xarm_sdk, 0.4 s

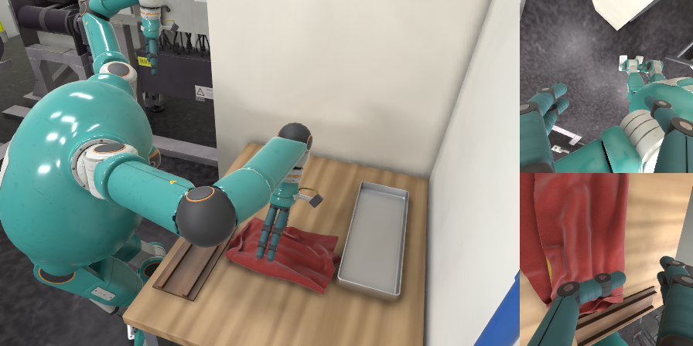R 408 -377 935, -24 -33 -91, -53 -74 41, 48, tips 0 15 128, 12 80 144, -12 79 144. L 197 327 1101, -10 -1 -99, -1 -100 1, 106, tips 0 62 145, 12 -61 146, -12 -61 146. Base. Camera 208 -950 1583, 21 77 -60, 97 -26 1
right.set_servo_cartesian([408.0, -377.5, 934.8, 155.9, 0.1, -35.8])
right.set_gripper_position(322)
right.move_thumb(0.0, 14.7, 128.3)
right.move_index(11.5, 79.5, 144.2)
right.move_middle(-11.5, 79.4, 144.3)
left.set_servo_cartesian([197.2, 327.4, 1101.3, 179.5, 5.7, -0.5])
left.set_gripper_position(718)
left.move_thumb(0.0, 62.2, 145.3)
left.move_index(11.5, -61.5, 146.1)
left.move_middle(-11.5, -61.3, 146.3)
base.move(0.0, 0.0, 0.0)

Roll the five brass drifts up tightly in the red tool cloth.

right.set_servo_cartesian([442.2, -331.9, 936.3, 155.9, 0.1, -35.8])
right.set_gripper_position(323)
right.move_thumb(0.0, 14.4, 128.5)
right.move_index(11.5, 79.1, 144.1)
right.move_middle(-11.5, 78.7, 144.2)
left.set_servo_cartesian([197.1, 327.5, 1101.0, 179.4, 5.7, -0.5])
left.set_gripper_position(721)
left.move_thumb(0.0, 62.9, 145.1)
left.move_index(11.5, -60.9, 146.5)
left.move_middle(-11.5, -61.3, 146.2)
base.move(0.0, 0.1, 0.0)
